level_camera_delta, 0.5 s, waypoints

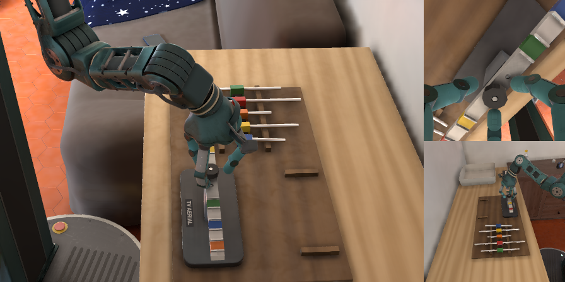R 17 791 781, 0 100 -1, -98 0 -20, 45, tips 0 -31 152, 27 16 153, -27 15 153. Camera 916, 2 68 73, 100 -2 0

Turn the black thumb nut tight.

R500500500500500500473t500514500i488493500m513493500
